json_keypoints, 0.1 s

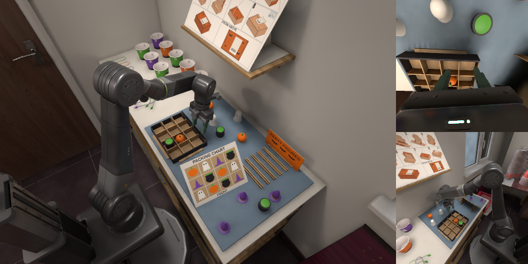R 518 125 107, -18 -2 -98, 13 -99 0, 56. Base. Camera 184 -447 883, 31 55 -78, 84 -54 -4
{"arm": {"points": [539.5, 127.8, 224.7, 512.7, 162.6, 106.8, 523.0, 87.6, 106.6]}, "base": [0.0, 0.0, 0.000]}

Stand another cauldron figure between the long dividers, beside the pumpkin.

{"arm": {"points": [576.2, 105.4, 226.7, 562.1, 142.0, 107.1, 567.4, 66.5, 107.3]}}
